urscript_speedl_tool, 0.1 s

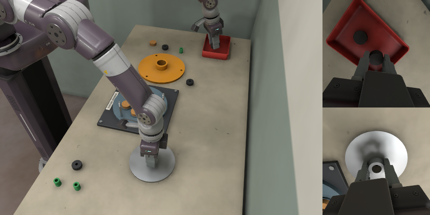R -29 712 455, -1 100 0, -16 0 -99, 35. L 246 685 1057, 23 97 7, 29 0 -96, 32. Base. Camera 737, 0 73 69, 100 0 0

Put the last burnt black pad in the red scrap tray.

speedl(in_tool([0.000, 0.000, 0.000, 0.00, 0.00, 0.00]), a=5) # right
rq_move(255) # right
speedl(in_tool([-0.015, 0.003, 0.063, 0.00, 0.00, 0.00]), a=5) # left
rq_move(254) # left
set_base([0.000, 0.000, 0.00])
